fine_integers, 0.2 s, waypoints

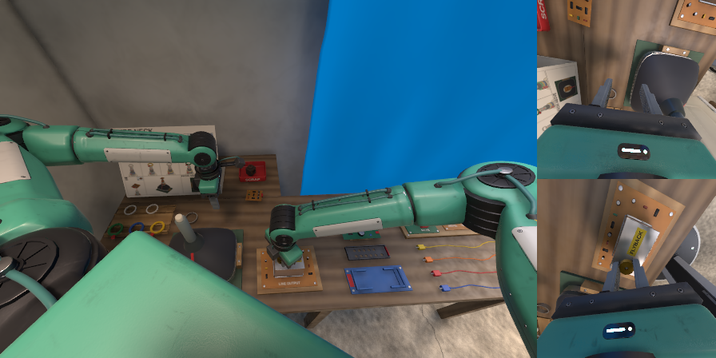R 366 119 96, 0 0 -100, -46 -89 0, 24. L 414 382 188, 0 1 -100, -86 -51 -1, 52. Base. Camera 126 40 727, 61 31 -73, 46 -89 0
36590,11889,9592,30476,-7495,83,2402,41432,38164,18814,-27213,15570,10,5161,0,0,0

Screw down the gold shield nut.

36590,11921,9510,27515,-15294,73,0,41444,38164,18822,-27211,15569,11,5161,2,8,2
